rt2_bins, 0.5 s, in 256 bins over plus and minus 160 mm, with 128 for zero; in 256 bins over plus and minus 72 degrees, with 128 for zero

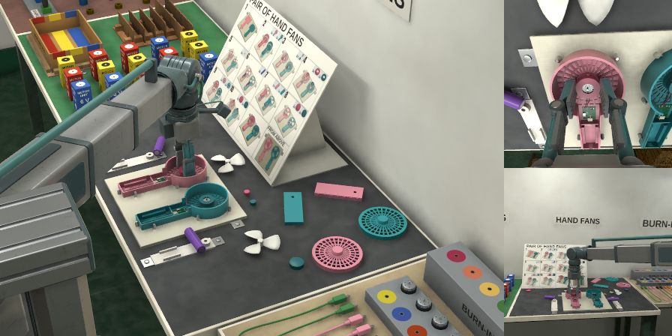R 585 -518 35, 0 0 -100, -100 -1 0, 30. Camera -844 -40 1084, 75 -33 -58, -41 -91 -1

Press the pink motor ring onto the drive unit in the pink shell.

0 128 128 123 128 128 128 205
